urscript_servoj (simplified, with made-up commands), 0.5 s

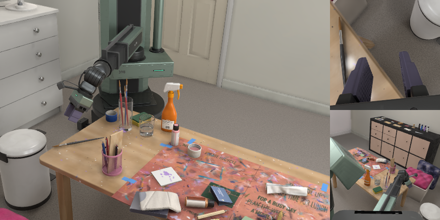R joints 26 97 85 -26 -65 -125, 612 -350 500, 20 -54 -82, -96 -28 -5, 40. Torso joints 179. Base. Camera 1941 -367 1225, -85 26 -46, 26 96 6
servoj([0.4460, 0.097, 0.085, -0.4532, -1.1419, -2.1857])
rq_move(147)
set_torso([0.179])
set_base([0.000, 0.000, 0.0000])

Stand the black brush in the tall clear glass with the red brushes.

servoj([0.4896, 0.170, 0.159, -0.2311, -1.3712, -2.2542])
set_torso([0.180])
